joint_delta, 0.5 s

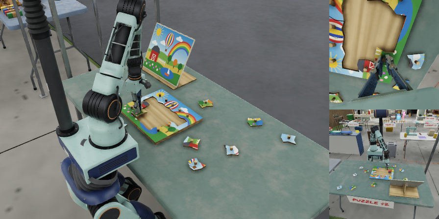R joints -24 37 23 121 -30 28 -51, 327 282 57, 0 0 -100, -86 -50 0, 12. Torso joints 329. Base. Camera -312 -888 1019, 46 66 -59, 81 -59 -3

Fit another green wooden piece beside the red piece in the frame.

R494506493500494493505488 B500500500
